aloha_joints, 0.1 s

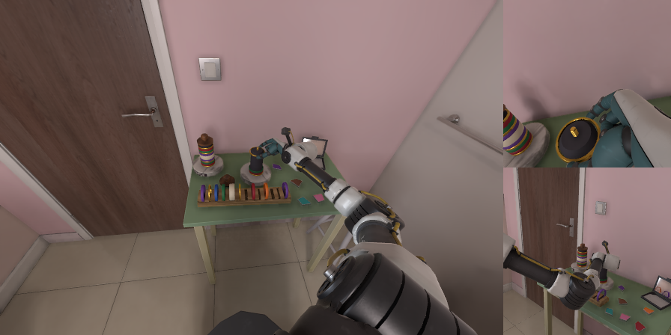R joints 11 58 82 66 -29 56, 567 -561 148, 63 53 -58, 65 -76 2, 42, tips 15 8 125, 15 86 125, 6 45 63, -10 42 56, -22 41 51. Torso joints 302. Head -41 38. Camera 90 -63 650, 55 -52 -66, -66 -75 4
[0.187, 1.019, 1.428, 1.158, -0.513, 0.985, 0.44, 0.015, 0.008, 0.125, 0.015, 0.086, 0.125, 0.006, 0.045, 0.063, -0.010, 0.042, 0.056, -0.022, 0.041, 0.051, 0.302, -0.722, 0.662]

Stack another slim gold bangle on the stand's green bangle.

[0.207, 0.958, 1.368, 1.178, -0.500, 0.890, 0.28, 0.016, 0.017, 0.125, 0.016, 0.077, 0.125, 0.006, 0.044, 0.063, -0.011, 0.042, 0.056, -0.021, 0.041, 0.052, 0.302, -0.721, 0.661]
